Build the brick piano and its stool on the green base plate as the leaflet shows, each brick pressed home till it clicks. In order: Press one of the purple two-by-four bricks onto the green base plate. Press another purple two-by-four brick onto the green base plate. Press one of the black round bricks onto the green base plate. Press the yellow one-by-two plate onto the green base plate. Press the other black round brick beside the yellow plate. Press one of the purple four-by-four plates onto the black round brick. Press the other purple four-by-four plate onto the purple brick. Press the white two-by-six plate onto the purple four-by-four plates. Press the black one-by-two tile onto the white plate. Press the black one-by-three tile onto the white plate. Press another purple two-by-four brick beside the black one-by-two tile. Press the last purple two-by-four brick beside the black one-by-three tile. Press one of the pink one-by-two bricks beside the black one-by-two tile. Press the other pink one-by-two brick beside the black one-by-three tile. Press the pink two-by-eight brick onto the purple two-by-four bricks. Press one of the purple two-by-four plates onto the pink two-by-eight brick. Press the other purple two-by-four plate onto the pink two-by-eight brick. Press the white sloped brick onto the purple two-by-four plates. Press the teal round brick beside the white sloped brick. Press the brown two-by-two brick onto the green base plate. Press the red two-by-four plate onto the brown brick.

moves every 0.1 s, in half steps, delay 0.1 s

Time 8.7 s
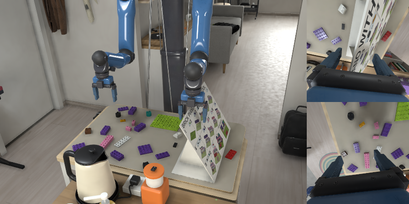C530 R421687589500600500595500470094e445654660 L527682523500600500595500469094e544642599

hold
L499490497495500501500
L498474492485500505500
L495458485477500507500
L492444481469500509500
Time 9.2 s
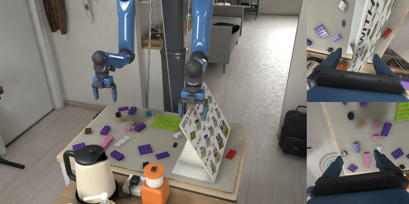C530 R421687588500600500595500470094e445654660 L527678522497600492595500469094e544643600

L495434478466500510500
L499432474465500512500
L510440468468506511500
L523454465472514511500
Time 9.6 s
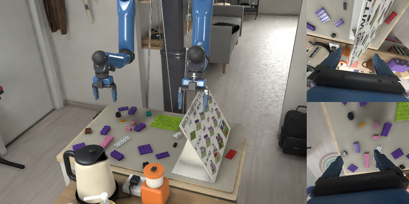C530 R421687589500600500595500470094e445654660 L526664516489594467595500469094e546645605

L531474465475528511500
L532492466478540510500
L529502468481552512500
L524504472486560512500
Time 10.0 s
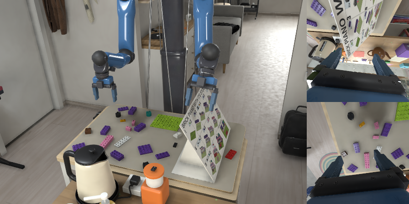C530 R421687588500600500595500470094e445654660 L533659509472585456584500446094e551646605

L522506478488564512500
L520510482488566512500
L517510487491568511500
L514510492495568509500
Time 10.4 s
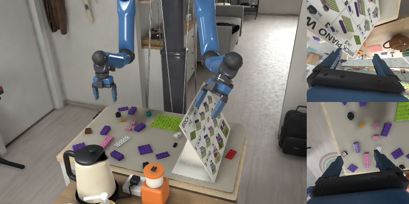C530 R421687588500600500595500470094e445654660 L537661504446578469549500413094e559642598

L513508494498564508500
L513506498499560506500
L509504501499550502500
L506502501500538500500
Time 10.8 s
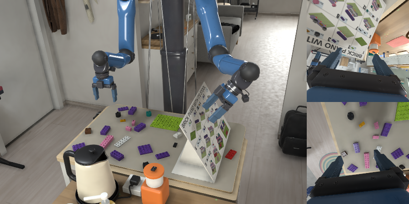C530 R421687588500600500595500470094e445654660 L540663503433574497504500400094e565631584

L503500502500524500500
hold
hold
hold
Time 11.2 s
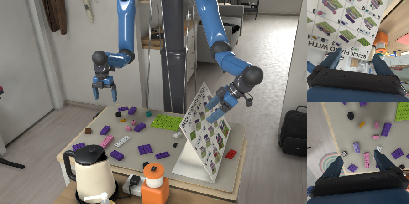C530 R421687588500600500595500470094e445654660 L541663503433574507489500401094e566623577

B498500504
B492499514
B483497528
L503496507 B475496541
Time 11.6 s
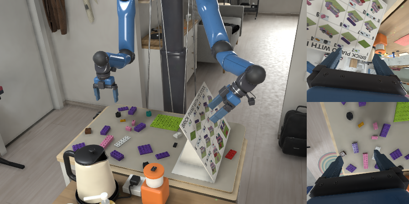C530 R424687587500600500596500472094e446654661 L546664505433574505492500400094e568623580

B468494552
B462493561
B458492568
B457492572
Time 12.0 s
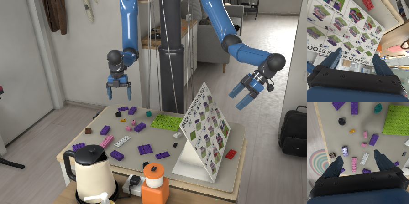C530 R443687590500600500599500489094e451654665 L577663530433574494509500400094e584624604

B456491574
B457491572
B460491568
B464492561
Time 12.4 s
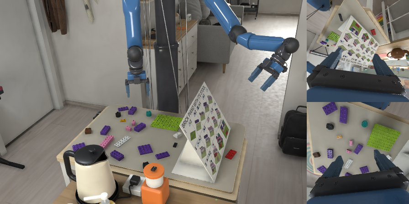C530 R466687597500600500599500511094e458654672 L610663568436574479531500405094e601624642

B468494553
B475496542
B483497529
B491499516
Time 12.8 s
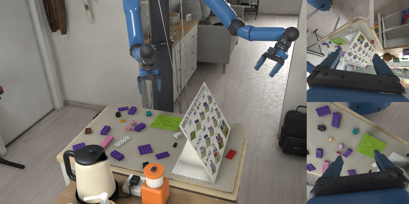C530 R480686606500600499597500526094e461654678 L627662599440574469545499411094e607624672

hold
hold
hold
hold
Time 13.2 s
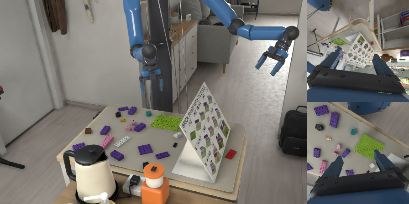C530 R481687605500600500596500527094e462654679 L629663601441574469546500411094e608624677

hold
hold
R476512493500506500460 L484514516507502485500
R450528482500512500460 L465536528514506473500
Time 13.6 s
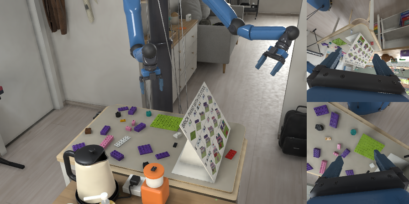C530 R481687606500600500596500527094e462654679 L628663602442575469546500411094e608624677

R423544470500518500460 L441554539517510468500
R403554463500522500460 L426562549516512465500
R394558462500524500500 L419568556513514466500
R394558462500526500500 L417568560513516466500
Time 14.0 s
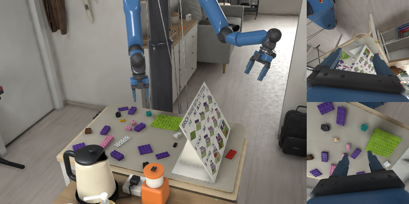C530 R463698599500600500599500513054e459654678 L615676611461590483539499408094e594637683

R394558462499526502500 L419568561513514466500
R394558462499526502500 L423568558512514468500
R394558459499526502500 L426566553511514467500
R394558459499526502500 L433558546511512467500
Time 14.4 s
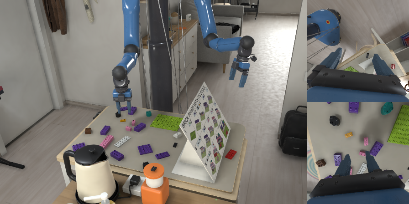C530 R440711591500600501600500493046e453651670 L597691624484599495529499404094e576649696

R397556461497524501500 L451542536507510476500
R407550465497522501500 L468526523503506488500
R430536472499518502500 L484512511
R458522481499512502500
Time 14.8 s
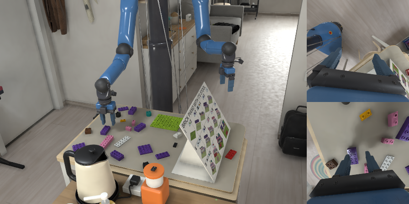C530 R419723583501600500597499476046e444646658 L588699631500600499523499403094e566653707

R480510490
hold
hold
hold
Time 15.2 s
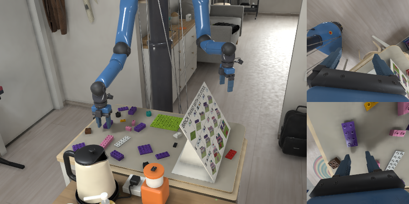C530 R415725581500600500596500472046e440642653 L588699631500600499523499403094e566653707

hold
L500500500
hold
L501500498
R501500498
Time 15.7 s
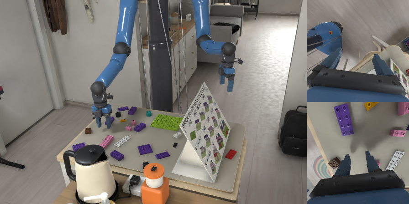C530 R415725581500600500596500472046e441642653 L588699631500600499523499403094e566653707

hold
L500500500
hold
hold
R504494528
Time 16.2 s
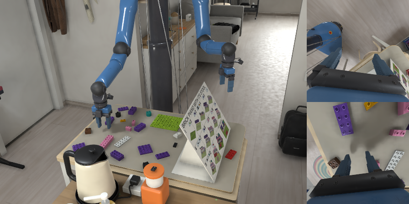C530 R415725581500600500596500472046e441642653 L588699631500600499523499403094e566653707

R508492561
R510496588
R511498598500498500500
R510502583
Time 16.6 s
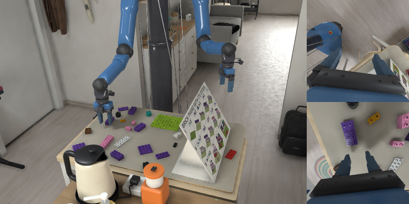C530 R416724592500600499596500472046e444649665 L588699630500600499523499403094e566653707

R506506555
R503506525
hold
hold
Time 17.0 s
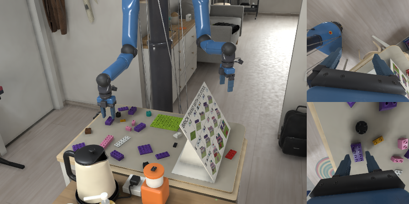C530 R418724605500600499596500473046e448653678 L588699631500600499523499403094e566653707

R500500500
hold
hold
hold
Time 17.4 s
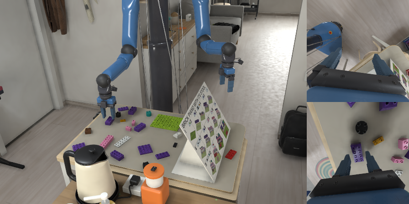C530 R418725604500600500596500473046e448653678 L588699631500600499523499403094e566653707

R501504503
R500510504
R501516503
R499520502
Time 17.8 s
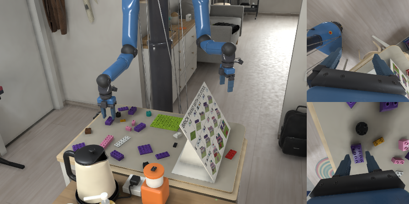C530 R418726605500600500596500473046e448653678 L588699631500600499523499403094e566653707

R500522500
R500520500
R500512500
R500508500
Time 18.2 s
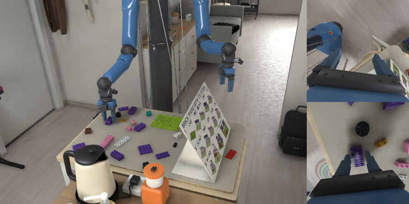C530 R418730605500600500596500473046e448653677 L588699631500600499523499403094e566653707

hold
hold
R499500502500500500460
R499500502500500500460
R500500500500500500460
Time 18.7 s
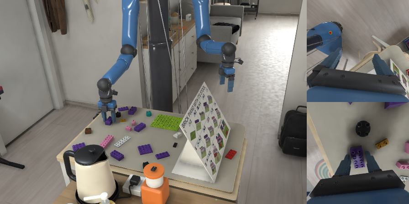C530 R418731605500600500596500473046e448653677 L588699631500600499523499403094e566653707

hold
R500498500500500500462
hold
hold
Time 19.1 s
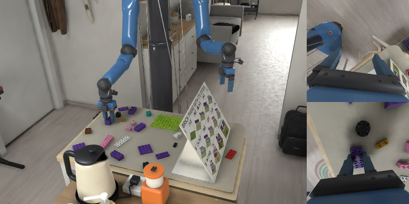C530 R418731605500600500596500473030e448653677 L588699631500600499523499403094e566653707

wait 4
R506476501500498500500
R516454500500494500500
R535454500500484500500
R558466500501474498500
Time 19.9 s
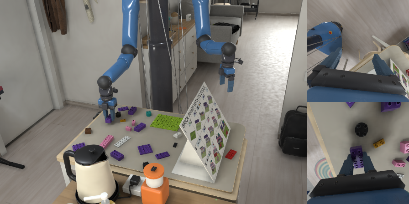C530 R419726605500600499597500475030e449653679 L588699631500600499523499403094e566653707

R586482501501462498500
R609494498500452500500
R624500500500446500500
R628500500500444500500
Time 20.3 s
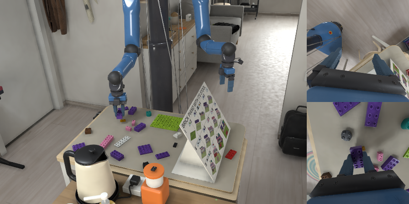C530 R437722605500600500600500502030e453654683 L588699631500600499523499403094e566653707

R628500500501442498500
R628500500499442497500
R629500499499442497500
R628502498501444498500
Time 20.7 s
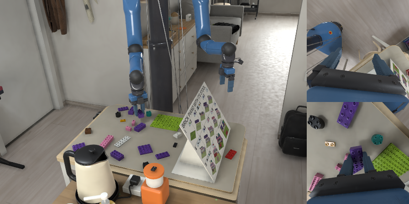C530 R465722605500600500590500545030e458655684 L588699631500600499523499403094e566653707

R628506498501444498500
R629510499498444499500
R622512499498446499500
R610514499501450498500
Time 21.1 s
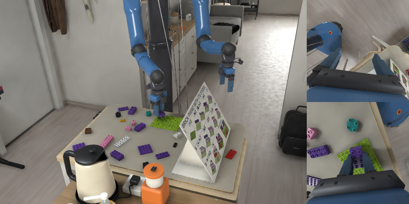C530 R493723605499600500563501578030e464653679 L588699631500600499523499403094e566653707

R583514498501464498500
R552514499499478497500
R523510500499490497500
R505502499500496500500
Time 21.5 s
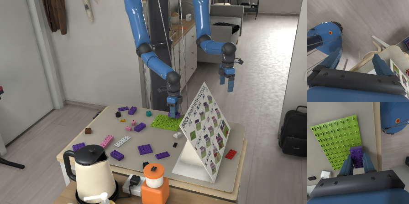C530 R512726605500600500538500592030e472651672 L588699631500600499523499403094e566653707

hold
hold
hold
hold
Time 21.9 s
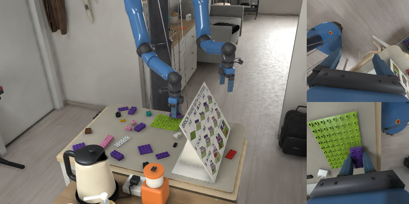C530 R513727605500600500537500593030e473650671 L588699631500600499523499403094e566653707

hold
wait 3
R499502502
R498504503
R499504502
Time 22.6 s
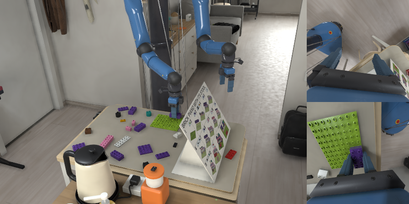C530 R512727605500600500537500593030e472650672 L588699631500600499523499403094e566653707

R500504500
R500506500
R500508500
R500514500
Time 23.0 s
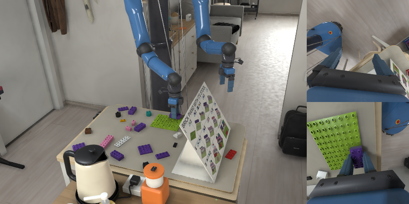C530 R512728605500600500537500593030e472650672 L588699631500600499523499403094e566653707

R500522500
R499526502
R499528502500502500500
R499526502
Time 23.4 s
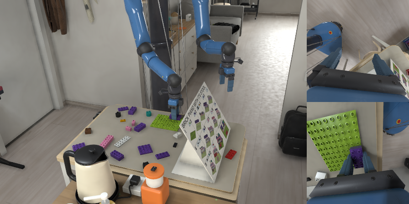C530 R512730605500600500537500593030e473650670 L588699631500600499523499403094e566653707

hold
hold
R499514502
R499502502500500500510
R499500502500500500507
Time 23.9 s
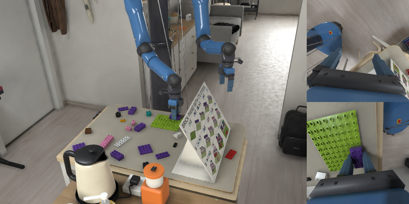C530 R512730605500600499537501593030e473650671 L588699631500600499523499403094e566653707

hold
hold
hold
hold
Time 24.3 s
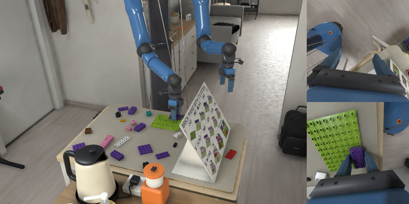C530 R512730605500600499537501593038e473650671 L588699630500600499523499403094e566653707

hold
hold
hold
hold
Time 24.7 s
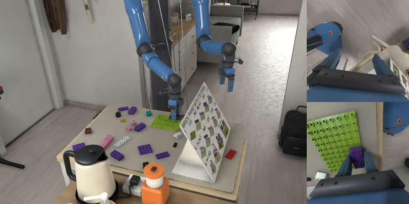C530 R512730605500600499537501593037e473650672 L588699631500600499523499403094e566653707

hold
hold
R500478500
R499458502500502500509
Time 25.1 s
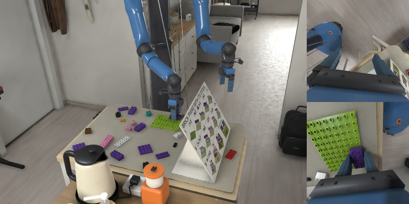C530 R512729605500600499537501593037e473650671 L588699631500600499523499403094e566653707

R488458504502510501500
R472470511502518501500
R447486522500534500500
R425498532500552500500
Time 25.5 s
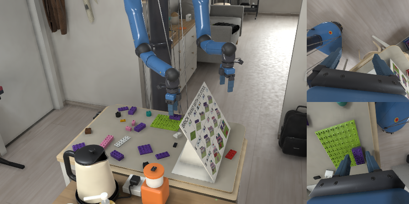C530 R508722607500600500546500589046e470652675 L588699631499600499523499403094e566653707

R405504538500564500500 L497498501501500498500
R394504541500572500500
R389506545500576500500 L500500500
R389506545500576500500
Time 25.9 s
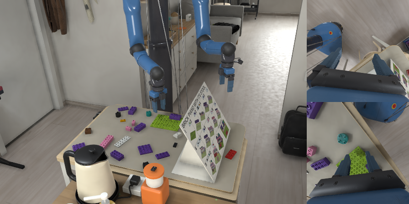C530 R487722615500600500584500555046e461655688 L587699631500600500523500403094e566653707

R389504545500576500500
R390504543502576501500
R396504540501572503500
R406504537499564502500
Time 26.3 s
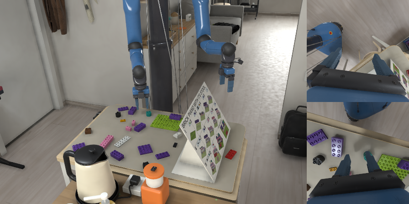C530 R463723625501600500600499500046e456656703 L588699631500600500523500403094e566653707

R430508528499546502500
R455510517501530503500
R479506508502514501500
R495502501
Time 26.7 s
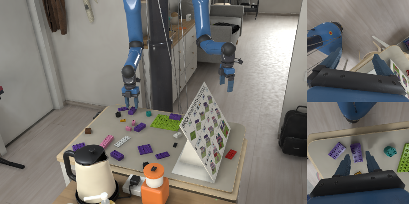C530 R449725631500600500595500469046e458655709 L588699631500600500523500403094e566653707

hold
hold
hold
R500510500
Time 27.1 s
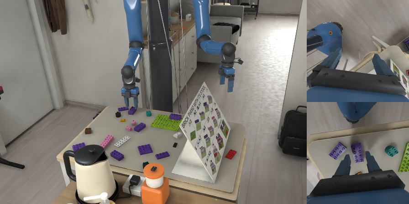C530 R449725630500600500595500469046e458655709 L588699631500600500523500403094e566653707

R500520500
R500524500
R502524501
R500518500
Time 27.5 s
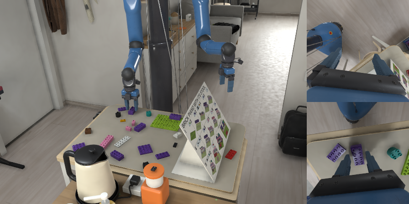C530 R449729630500600500595500469046e458655708 L588699631500600500523500403094e566653707

R500512500
hold
hold
R500500500499500502460
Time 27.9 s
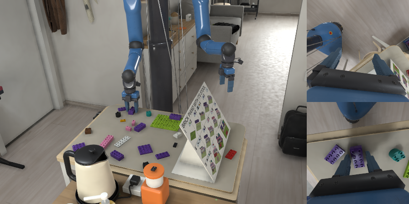C530 R449731630500600500595500469046e458655708 L588699631500600500523500403094e566653707

R499500502499500502460
R499500502500500500460
R500498500500500500462
hold
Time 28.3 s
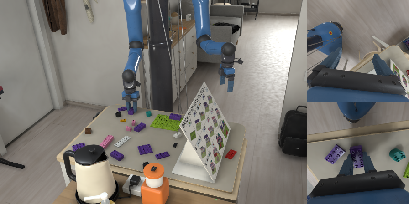C530 R449731631500600500595500469030e458655708 L588699631500600500523500403094e566653707

hold
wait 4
R503478499500498500500
R508460498500494500500
R521460492500482500500
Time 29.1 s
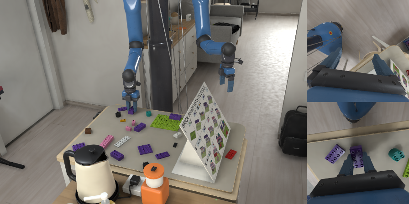C530 R449729630500600500595500469030e458655709 L588699631500600500523500403094e566653707

R537470485501466498500
R562480474501442498500
R584486464500424500500
R597490458500412500500
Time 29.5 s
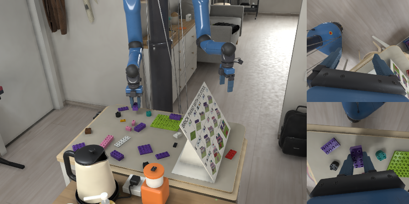C530 R458722627500600500600500496030e456655707 L588699631500600500523500403094e566653707

R605492458501406498500
R606494459501406498500
R603494457500408500500
R590494463498418499500
